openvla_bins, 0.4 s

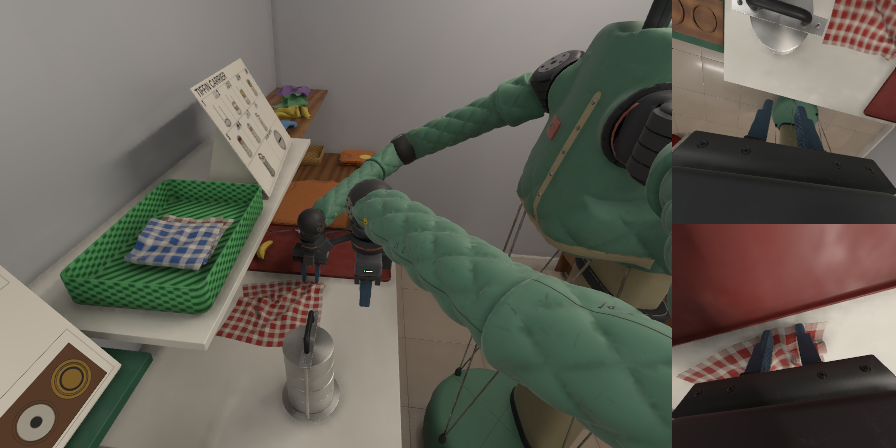R -85 183 1211, -4 91 42, 99 10 -11, 32. L 58 141 732, -1 84 55, 6 -54 84, 32. Base. Camera 827, 2 -84 -54

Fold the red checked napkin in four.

131 128 128 128 128 128 74 128 128 128 128 128 128 73 128 128 128
